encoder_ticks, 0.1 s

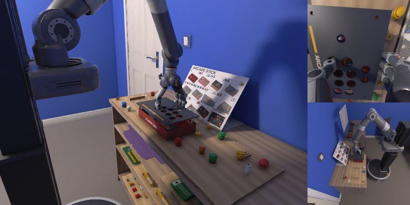R joints -7 44 -2 111 -5 29 -2, 552 45 106, -1 -1 -100, 100 -3 -1, 117, tips 0 -70 177, 30 70 179, 0 70 179, -30 70 179. Torso joints 870. Base. Camera -5 -688 477, 49 79 -36, 85 -53 1
1968,2553,2026,3312,1991,2382,2024,117,0,-70,177,30,70,179,0,70,179,-30,70,179,870,0,0,2048

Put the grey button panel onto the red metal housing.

1969,2573,2027,3307,1995,2366,2028,101,0,-43,177,30,57,180,0,55,180,-30,55,180,870,0,0,2048
